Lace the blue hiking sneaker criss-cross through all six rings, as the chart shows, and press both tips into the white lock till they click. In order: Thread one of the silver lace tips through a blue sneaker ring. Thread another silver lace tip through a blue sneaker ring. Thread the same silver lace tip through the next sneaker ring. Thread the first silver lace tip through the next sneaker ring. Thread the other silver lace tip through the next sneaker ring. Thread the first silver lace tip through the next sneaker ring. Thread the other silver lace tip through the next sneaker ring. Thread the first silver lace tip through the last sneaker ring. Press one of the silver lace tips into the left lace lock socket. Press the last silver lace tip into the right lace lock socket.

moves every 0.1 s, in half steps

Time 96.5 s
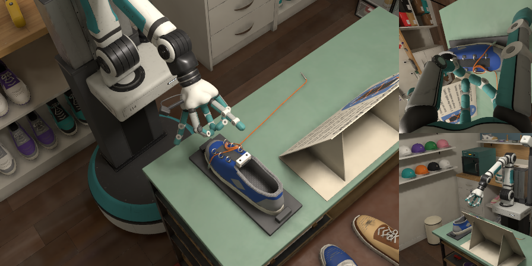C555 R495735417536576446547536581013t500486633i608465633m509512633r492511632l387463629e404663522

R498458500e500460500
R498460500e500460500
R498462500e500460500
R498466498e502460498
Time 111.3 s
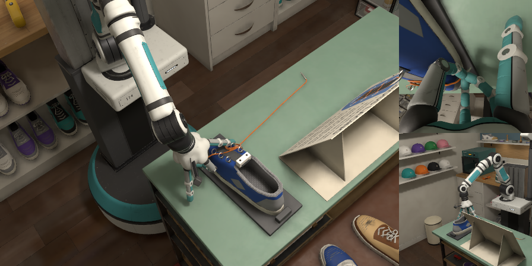C555 R485766410525596515426509567001t500492633i601467639m505504633r493508635l400468640e430655480

R494492498i504499497r504496496l495498496
hold
Ri506498495l496498496
hold
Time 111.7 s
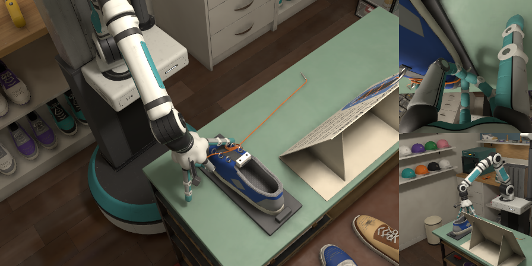C555 R484765410525596515426509567001t500492633i602467638m505504633r493508635l399467639e429655480

Rl496498496
Ri504499497
R498496500
R494490498l495499496
R484482495
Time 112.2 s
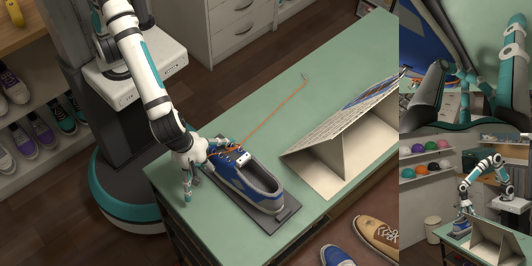C555 R484765410525596515426509567001t500492633i604466637m505504633r493508635l399467639e429655481

R470474494502502500500
R458472494504504502500
R448480495504506502500
R442492497504506504500
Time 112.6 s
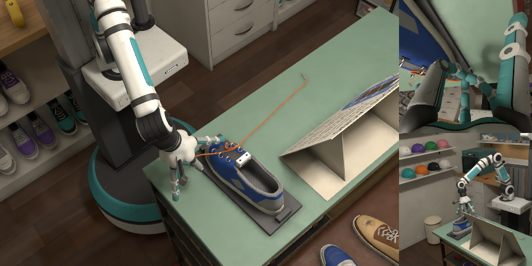C555 R476759408525595516428507569001t500491633i605466636m505504633r493508635l398467638e426654483

R440508499500504508500
R442522499497504510500
R442528501495502512500
R442530501493502514500
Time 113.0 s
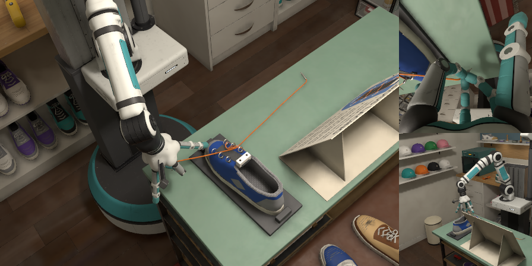C555 R464763408520597515430503571001t500492633i605466636m505504633r493508635l398467638e423653484

R446530501493502512500
R454530502493502510500
R466526504495502510500
R484520505496502508500t500503498i501500499r504496496l497499497
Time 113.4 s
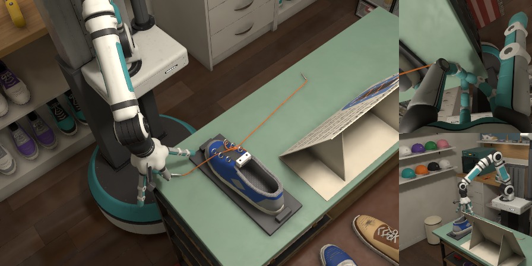C555 R452770408511599509431501572000t500492632i605466636m505504633r494507634l398467638e422653484

R504516508i500500499m496498497l497499498
R516514507t500503498i499500500l498499498
R518512507i500499500l499499499
R514508505i501499499
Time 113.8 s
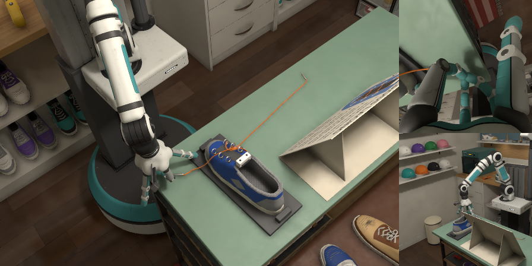C555 R454774409509599509431500573000t500493632i601467639m505504633r494507634l398467638e423653483

R510504503l499500499
R504502502t500502499i502500498m497499498r503497497l497499498
Rt500501499m497500498l495499496
Ri500501500
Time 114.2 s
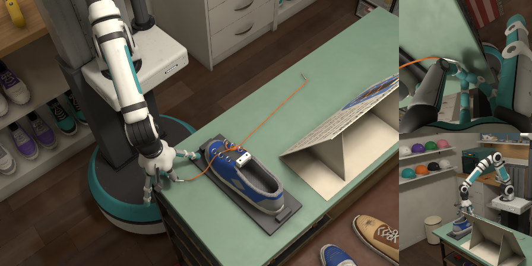C555 R457775410509599509431500573000t500493632i602467638m505504633r493507634l399467639e424654483

Ri498501501l495499496
Rm497499498
Ri499500500l495498496
hold
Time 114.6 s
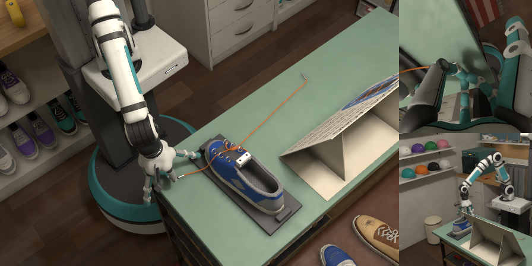C555 R456775410509599509431500573000t500493632i600468639m506504633r493506634l398467638e424654483

Rr502498497
Rt500500499i501499499m498500498l496499497
Rt500497500i505498497m501503499r500501499l496499497
Rt500492501i509497493m504508500r497506500l496499497
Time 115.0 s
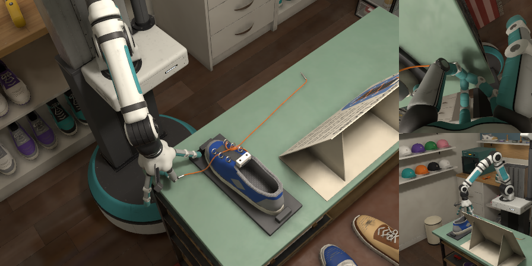C555 R456775410509599509431500573001t500492632i602467637m506505632r493506633l394466636e424654483

Rt500491501i510497492m505509500r496507500l496499496
Rl496499496
hold
Rl494498494
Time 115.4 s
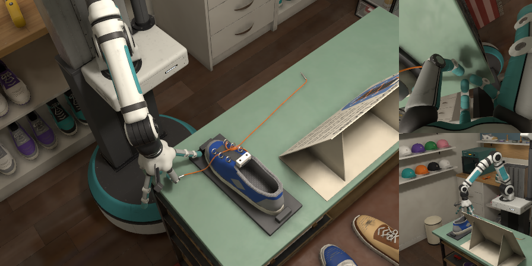C555 R456775410509599509431500573019t500483633i612464630m511513632r489513633l393466635e424654483

Rm500501500r500501500
R500496502
R500488502498498500500m499500500r501501500
R498480500498488500500
R496476502496468498500
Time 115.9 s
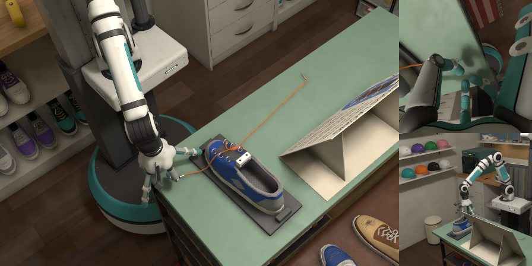C555 R457773410509599508428500570019t500483633i612464629m510514632r490514633l392465633e424653484

R496476502494446498500
R498480504492428498500
R498488502492418496500
R496490502492410496500
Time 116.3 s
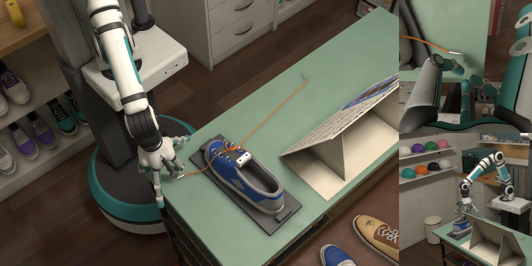C555 R456769410507600507406504533019t500483633i612464629m510514632r490514633l392465633e423652487

R496490504490404499500
R496488504490404501500
R496488504492404500500
R496490502494404500500
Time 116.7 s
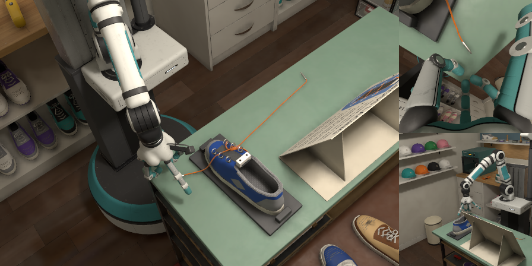C555 R456767410504600503408505462019t500483633i612464629m510514632r490514633l392465633e422651490

R496490502494406500500
R496490504496410502500
R496490504496410502500
R498492502496408502500
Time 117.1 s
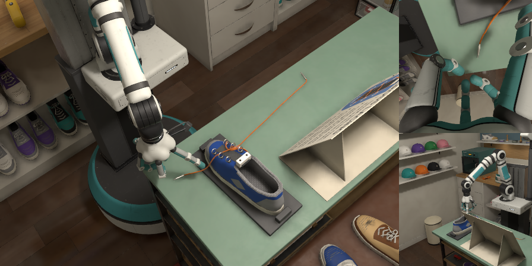C555 R455765411501600501464501407019t500483633i612464629m510514632r490514633l392465633e422651492

R500496502496404500500
R504498504498404500500
R506500506498404500500
R506502506498404500500
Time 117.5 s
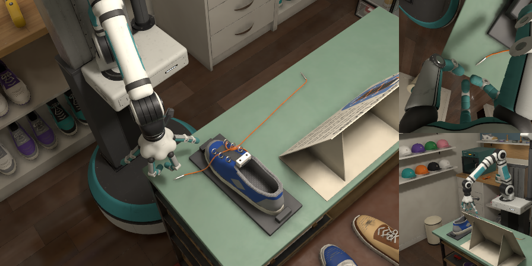C555 R456764412500600499536499407019t500483633i612464629m510514632r490514633l392465633e422650494

R506502506498404500500
R506502504498408500500
R506502504498410500500
R506502506498408500500
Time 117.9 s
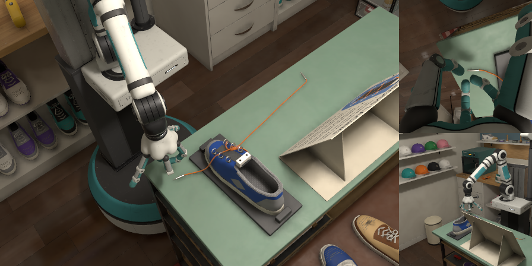C555 R458765412501600498584498446019t500483633i612464629m510514632r490514633l392465633e422650494

R506502506498406500500
R504500504498404502500
R504500504496402502500
R506502506496402500500
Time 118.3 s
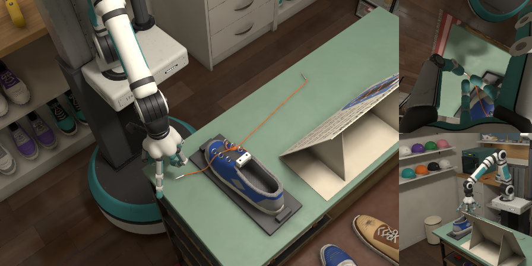C555 R459766413502600498599499516019t500483633i612464629m510514632r490514633l392465633e422650494

R506502506496406500500
R506502504496410502500
R506502504496412502500
R506502504496410502500
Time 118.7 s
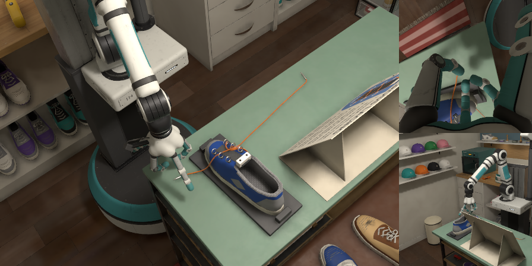C555 R461766414503600496557501582019t500483633i612464629m510514632r490514633l392465633e422650495

R504500506498418502500
R502500504498440502500
R500500502498464500500
hold
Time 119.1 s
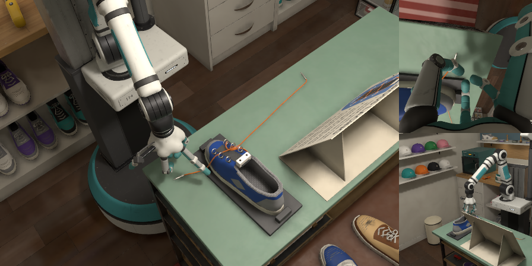C555 R462767415503600496515503599019t500483633i612464629m510514632r490514633l392465633e422650495

hold
R498498500500500500500
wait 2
R504498498504502502500
R512498493512504503500
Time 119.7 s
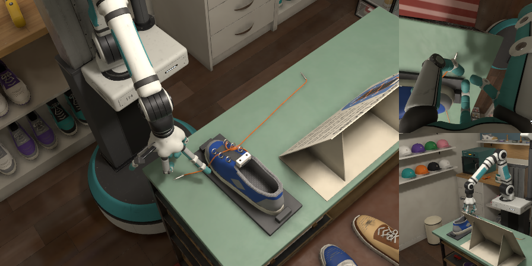C555 R463767415503600498512502599019t500483633i612464629m510514632r490514633l392465633e423650494

R521498487522508507500
R529498482529512513500
R535500478533514514500
R535500478535514514500
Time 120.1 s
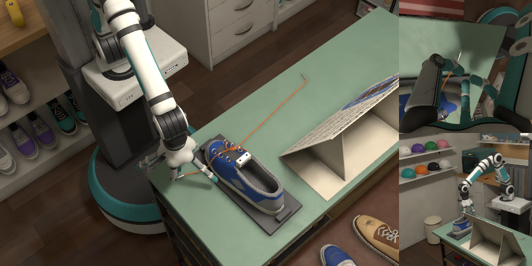C555 R469766411495598518521483596018t500483633i612464629m510514632r490514633l392465633e431656479

R525498485527510513500
R516498493516506507500
hold
R500498500502500500500
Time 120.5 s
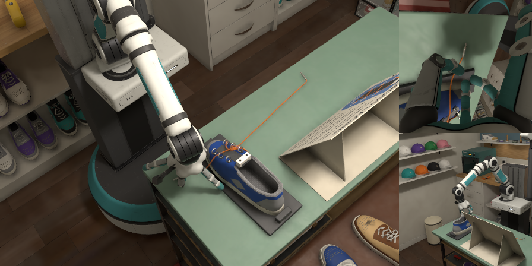C555 R473766410490594532527471592018t500483633i612464629m510514632r490514633l392465633e436662470

hold
hold
hold
R494506500494496494500t500498500m501502500r499501500
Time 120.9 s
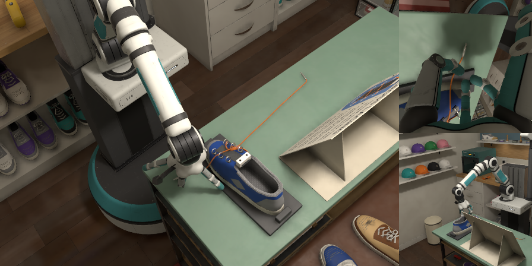C555 R473766409490594533527471592018t500483633i612464629m510514632r490514633l392465633e436662470

R488514503485492487500t500497500m502502500r498502500
R482522505477486475500m502502500
R478528505468480470500t500499500
R480530505468480472500
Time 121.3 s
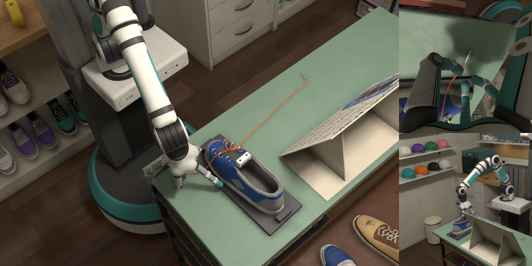C555 R470772410504599516513483598024t500480633i612464629m512516632r488516633l392465633e430656478

R482530505473484477500
R488528503483492487500
R494522500492498494500
R498516500
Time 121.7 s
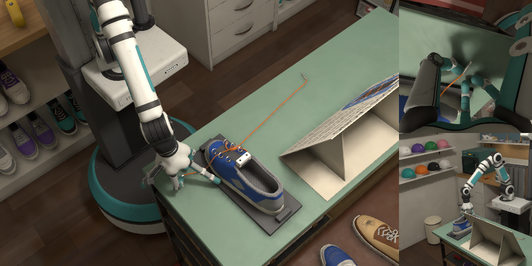C555 R468778410514599503504496600024t500480633i612464629m512516633r488516633l392465633e427654482

R498510502
hold
Rt500502500m499499500r501499500
Rt500505500m497496500r503496500
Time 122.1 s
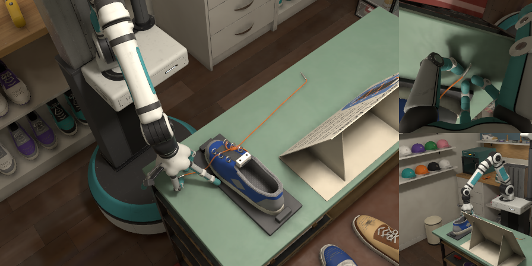C555 R468779410514599503505496600023t500481633i612464629m512516632r488516633l392465633e427655481

hold
Rt500505500m497496500r503496500
Rt500505500m497496500r503496500
Rt500505500m497496500r503496500
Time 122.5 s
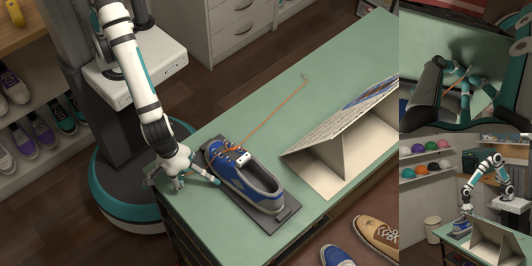C555 R468779410514599503505496600012t500487633i612464629m508511632r492511633l392465633e427655481

Rt500505500m497496500r503496500
Rt500505500m497496500r504495499
Rt500505500m497496500r504495500
Rt500500499m499500500r505494501
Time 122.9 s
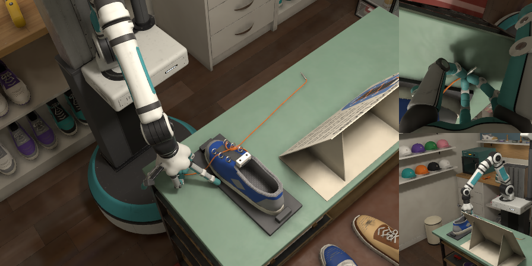C555 R468779410514599503505496600004t500491633i612464629m507508633r493508634l392465633e427654481

Rt500499499r504495499
Rt500504497i499500501m497497497r503497496l496498496
Rt500507496i496501503m495496496r504497494l499500499
Rt500506497i494502505l502501502
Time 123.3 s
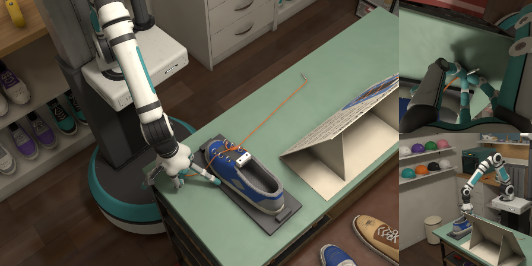C555 R468779410514599503505496600002t500491633i611464630m507508634r494506634l391465633e427654481

Ri494502505r504497496l504501503
Ri494502504l504501503
Ri494502504
Ri494502504l504501503
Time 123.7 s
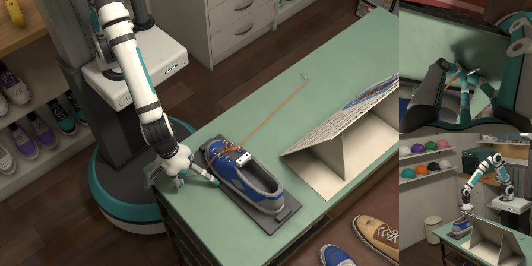C555 R468779409514599503505496600002t500492633i603466636m506508634r494506634l396466637e427654481

R498496502
R498488502
R498476502500498500500i497501502m496495497
R498468502t500504497m497496497r503498497l500500499
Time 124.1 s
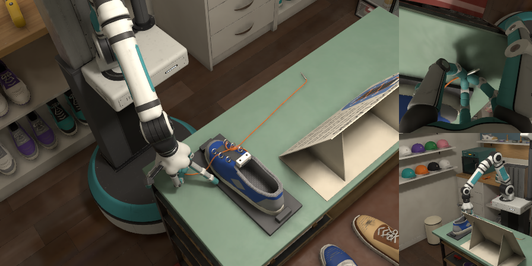C555 R468777410514599503504496600002t500492633i600468639m506508634r494506634l399467639e427654483

R498472502l499500499
R498482500i500500501l499500499
R498492500t500504498i502500500l501500501
R498496500i502499499l501500500
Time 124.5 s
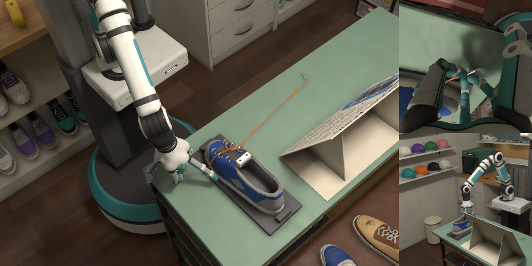C555 R468773410514599503504496600002t500492634i599468640m506508634r494506634l399467638e426653485

hold
Ri501500499
R500496500l499500499
R500482500496504498500i501500499
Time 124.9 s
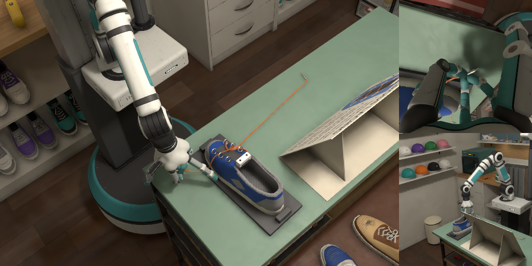C555 R468772410514599503504496600002t500492634i601467639m506509634r494506634l400467639e426653485

R502462500490510495500
R504436500482514491500l499500500
R506416498475518489500
R510406495473520487500
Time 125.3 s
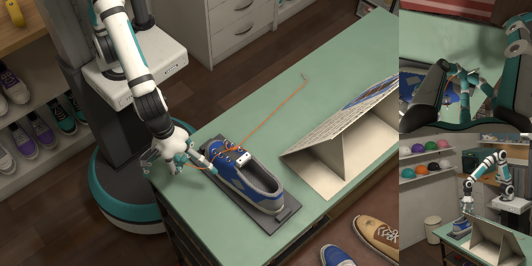C555 R470759409519597488514509599002t500492634i601467638m506509634r494506634l398467638e421649497

R514402497475518485500
R528400503479516483500
R542396508481514483500
R553396511483510483500
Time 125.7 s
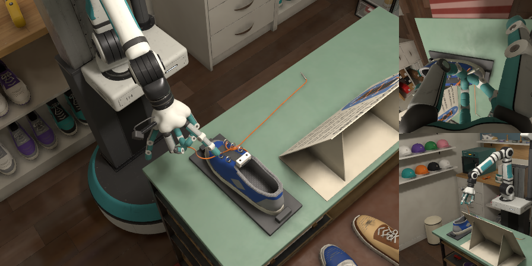C555 R475740408527592471527522594002t500492634i601467638m506509634r494506634l398467638e413648513

R559398515485508483500
R561404517487506485500
R561412519487504489500
R561424525488500495500
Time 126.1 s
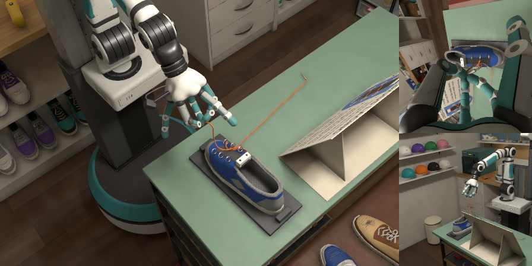C555 R490715412535583458536530588002t500492634i601467638m506509634r494506634l398467638e409649520

R566432533488498501500
R570436538486496505500
R574438542486494509500
R572440542487494511500
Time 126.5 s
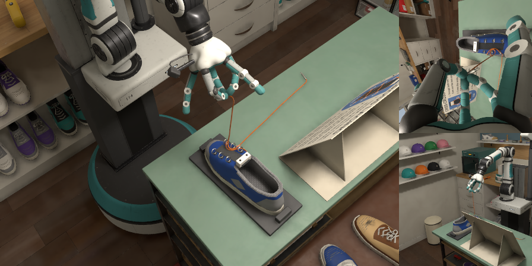C555 R506701420533580450532540586002t500492634i601467638m506509634r494506634l398467638e408648517

R566446539488496509500
R547460528492496506500
R527474515494498504500
R510486505
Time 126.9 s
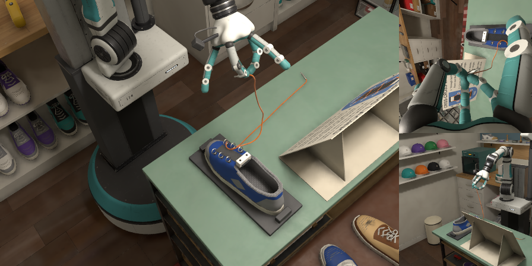C555 R517692426530578445528548583002t500492634i601467638m506509634r494506634l398467638e412648513

hold
hold
hold
hold
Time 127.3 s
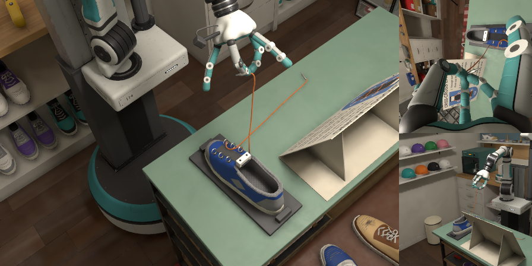C555 R518691427530578445528548583002t500492634i601467638m506509634r494506634l398467638e412648513

hold
hold
hold
R496500498
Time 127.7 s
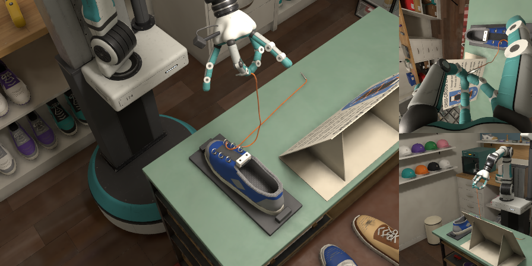C555 R518691427530578445528548583002t500492634i601467638m506509634r494506634l398467638e412648513

hold
hold
hold
hold
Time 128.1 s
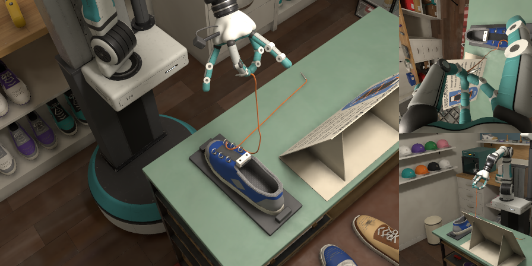C555 R518691426530578445528548583002t500492634i601467638m506509634r494506634l398467638e412648513

hold
hold
hold
hold
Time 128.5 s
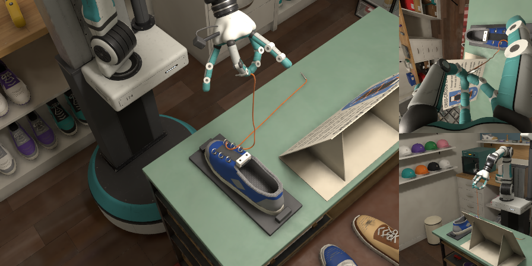C555 R518691426530578445528548583002t500492634i601467638m506509634r494506634l398467638e412648513

hold
hold
hold
hold
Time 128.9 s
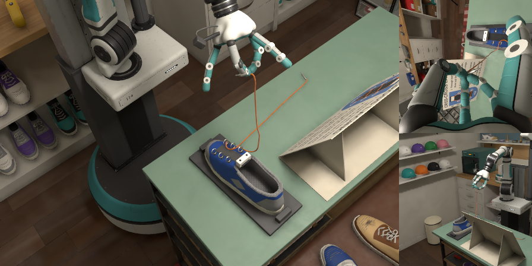C555 R518691426530578445528548583002t500492634i601467638m506509634r494506634l398467638e412648513

hold
hold
hold
hold
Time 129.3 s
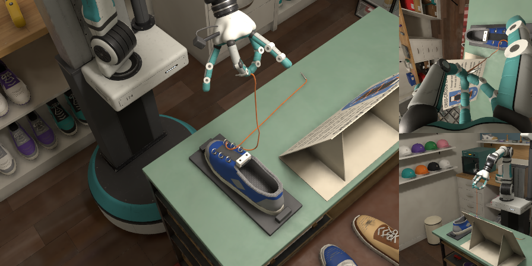C555 R518691426530578445528548583002t500492634i601467638m506509634r494506634l398467638e412648513

hold
hold
hold
hold
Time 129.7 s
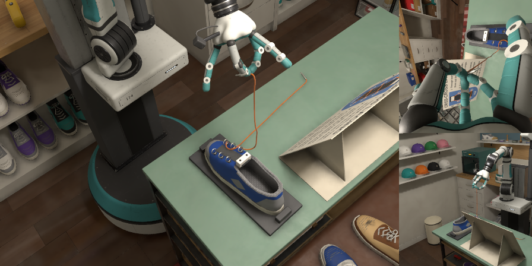C555 R518691426530578445528548583002t500492634i601467638m506509634r494506634l398467638e412648513

hold
hold
R511500515500496500500
R526504537502490502500
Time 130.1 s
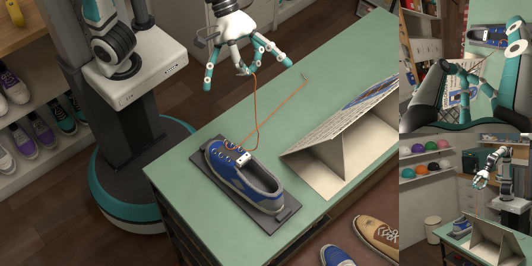C555 R518692427530578445528548583002t500492634i601467638m506509634r494506634l398467638e412648513

R543508562502484504500
R560510583502480504500
R571510596502478504500
R569512595504478502500
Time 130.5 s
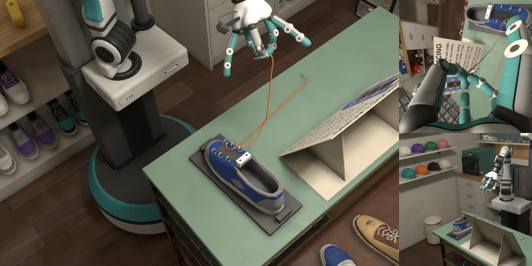C555 R530694442534580450515548587002t500492634i601467638m506509634r494506634l398467638e415648512

R552510573504482502500
R532504546502486500500t500504497l501500500
R513502521i499500501l502500501
Rt500503497
